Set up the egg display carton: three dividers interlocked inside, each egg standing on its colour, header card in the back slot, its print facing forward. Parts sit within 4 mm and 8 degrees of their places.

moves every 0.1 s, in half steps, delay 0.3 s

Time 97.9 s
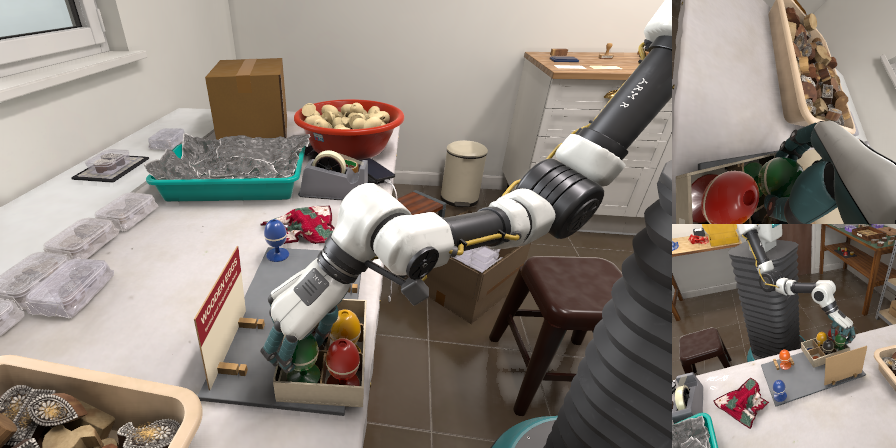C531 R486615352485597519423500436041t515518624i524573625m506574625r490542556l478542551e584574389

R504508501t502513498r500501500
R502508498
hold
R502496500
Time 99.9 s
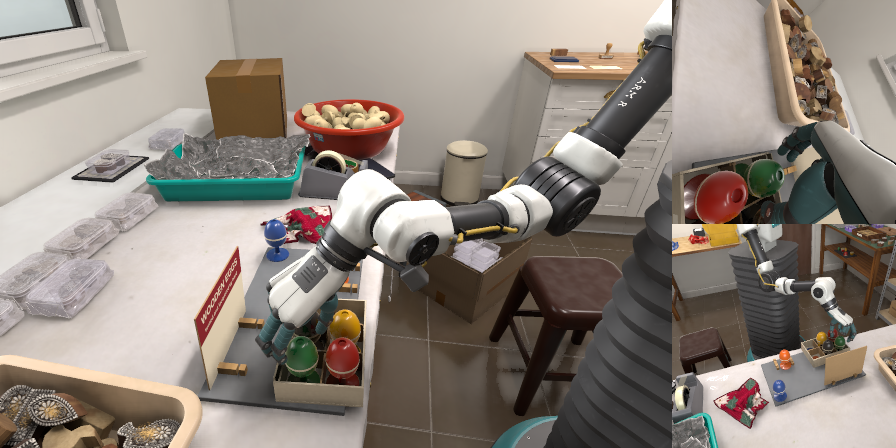C531 R485608354485597518422500437059t516510624i524583625m506583625r490541559l478540554e583574390

R472492619491520496500r500500502l500500502
R472498617491520496500r500500502
R472498619491520496500
R474498619491522496500
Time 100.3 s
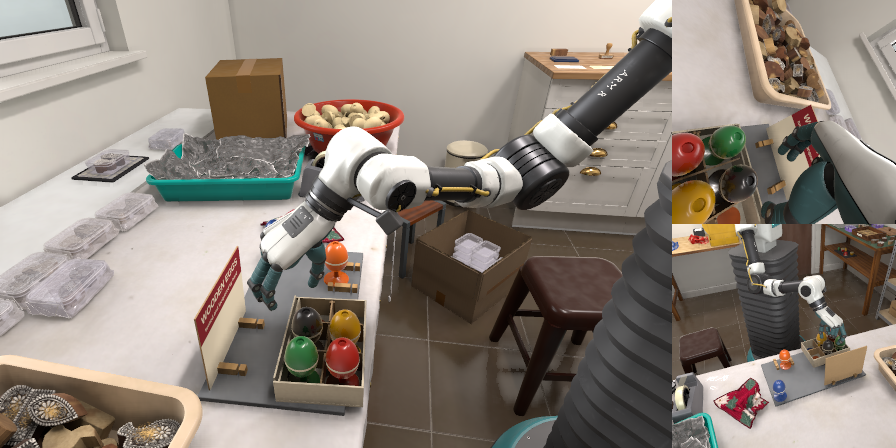C531 R481602373489598515416499446059t515510624i524584625m506583625r490541564l478540558e579571406

R473498621493522496500
R474500619493522496500
R472500619493520496500
R472500619491520496500
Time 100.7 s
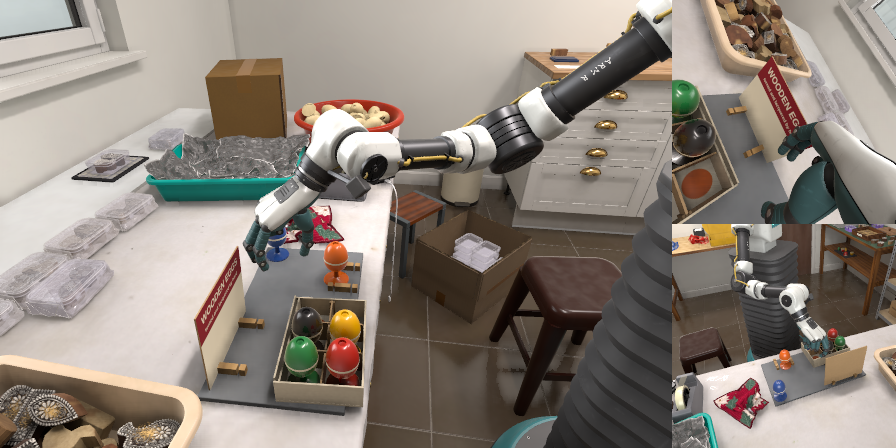C531 R475602396494599510409499458059t515510624i524584625m506583625r490540566l478539559e576563425

R472498619490520498500
R475498613492520498500
R478500600494518499500
R484512570497512497500
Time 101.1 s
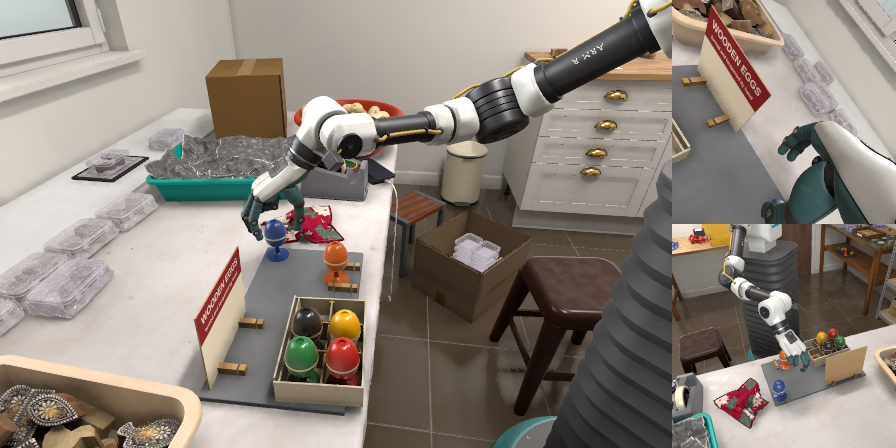C531 R470603419498600504404500471059t515510624i524584625m506583625r490540566l478539559e574554437

R493522541498508498500
R499518514
hold
hold
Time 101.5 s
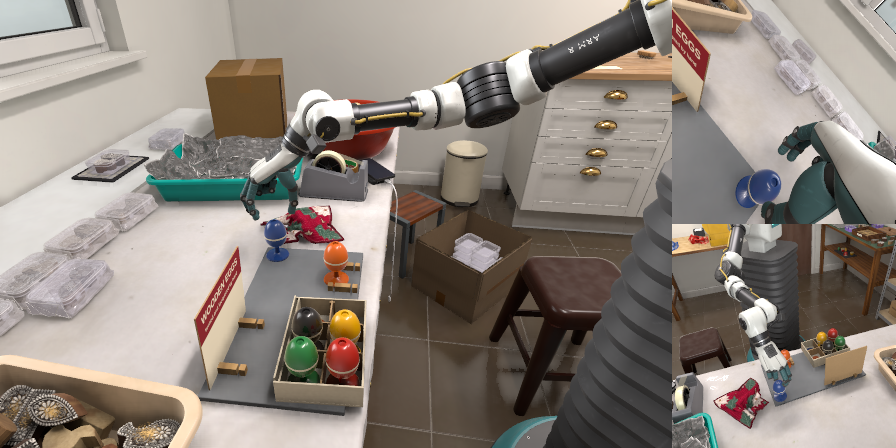C531 R465605437500600500402500482059t515510624i524584625m506583625r490540566l478539559e570548439

R504496499
hold
R504506499
R503522497
R503538497
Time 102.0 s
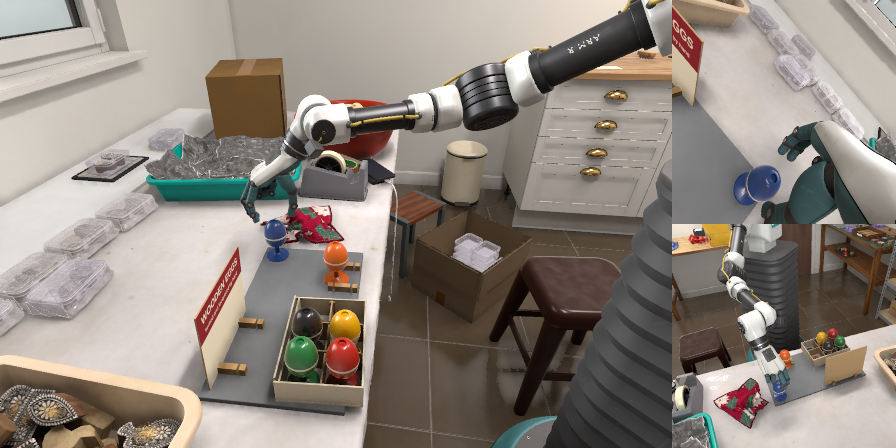C531 R465607438500600500402500483059t515510624i524584625m506583625r490540566l478539559e569548437

R502544498
R502540498500500502500
R502532498
R505520497
